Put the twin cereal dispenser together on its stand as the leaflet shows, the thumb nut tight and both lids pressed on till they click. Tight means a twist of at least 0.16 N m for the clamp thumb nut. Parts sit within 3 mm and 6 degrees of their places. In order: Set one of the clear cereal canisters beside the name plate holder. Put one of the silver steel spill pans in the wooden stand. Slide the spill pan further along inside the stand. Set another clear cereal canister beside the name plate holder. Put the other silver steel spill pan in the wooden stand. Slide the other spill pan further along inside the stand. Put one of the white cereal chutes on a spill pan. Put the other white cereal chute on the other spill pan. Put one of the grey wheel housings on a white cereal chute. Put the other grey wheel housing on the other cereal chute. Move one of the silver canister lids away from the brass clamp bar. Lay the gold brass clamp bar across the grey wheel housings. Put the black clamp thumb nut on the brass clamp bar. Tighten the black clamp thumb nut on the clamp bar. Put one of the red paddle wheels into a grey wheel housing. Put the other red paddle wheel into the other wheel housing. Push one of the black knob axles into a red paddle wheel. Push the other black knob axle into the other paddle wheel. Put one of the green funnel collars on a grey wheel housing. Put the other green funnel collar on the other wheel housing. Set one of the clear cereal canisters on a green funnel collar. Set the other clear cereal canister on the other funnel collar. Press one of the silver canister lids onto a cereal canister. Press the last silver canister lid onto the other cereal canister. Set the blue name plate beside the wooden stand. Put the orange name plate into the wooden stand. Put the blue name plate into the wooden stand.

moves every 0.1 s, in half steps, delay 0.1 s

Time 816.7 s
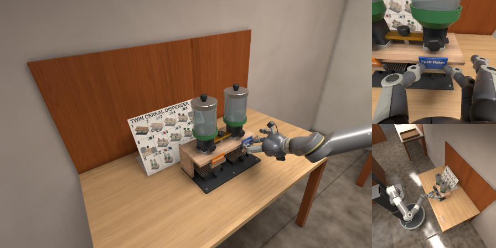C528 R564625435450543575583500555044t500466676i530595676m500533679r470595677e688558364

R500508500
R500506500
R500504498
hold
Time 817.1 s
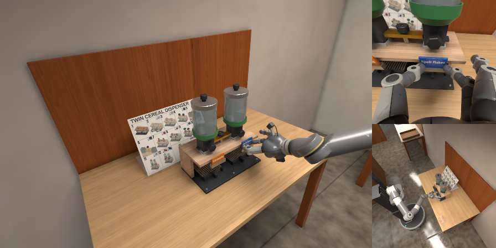C528 R564627435450543575583500555044t500466676i530595676m500533679r470595677e688559364

hold
Rt500508498i500502499m500485496r500503498
R500500500t500501499i500514493m500495498r500514492
Rt500492500i500521487m500506499r500524486
Rt500489500i500524484m500510500r500521487
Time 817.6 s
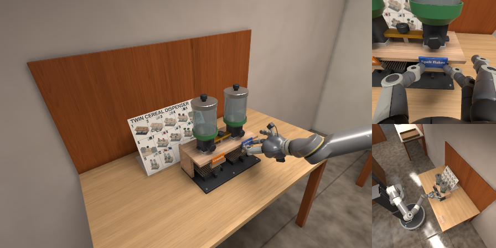C528 R564627435450543575583500555044t500466676i530599675m500533679r470599674e688560364

Rt500488500m500511500r500515488
Ri500510492m500506500r500509492
Rt500497500
hold
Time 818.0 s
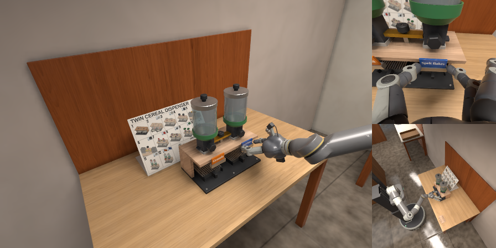C528 R564627435450543575583500555064t500455676i530622659m500542678r470621659e688559364

Rt500501500
hold
R505496492
R516488475
R528478457
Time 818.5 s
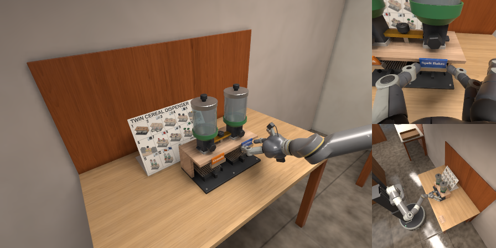C528 R564627435450543575583500556065t500455676i530624657m500543678r470624657e689559364

R539468444
R539468442
R532472455
R518482472
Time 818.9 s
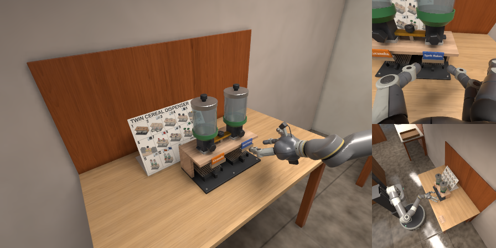C528 R572621423450543575583500555065t500455676i530624657m500543678r470625657e697555356

R507492489
hold
hold
hold
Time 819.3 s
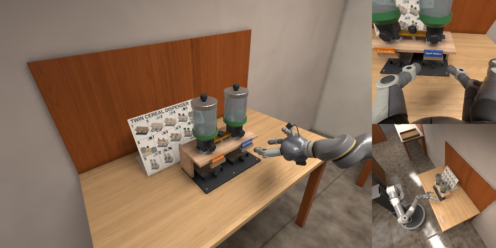C528 R574618420450543575583500555065t500455676i530624657m500543678r470625657e700553354

hold
hold
hold
hold
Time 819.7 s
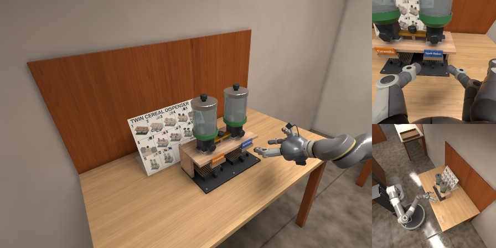C528 R574618420450543575583500555065t500455676i530624657m500543678r470625657e700553354

hold
hold
hold
hold
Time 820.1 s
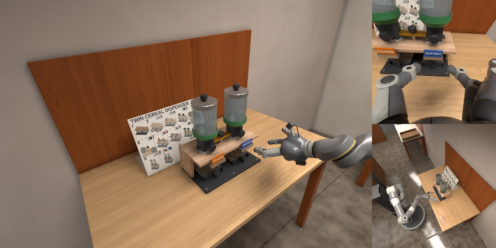C528 R574618420450543575583500555065t500455676i530624657m500543678r470625657e700553354

done
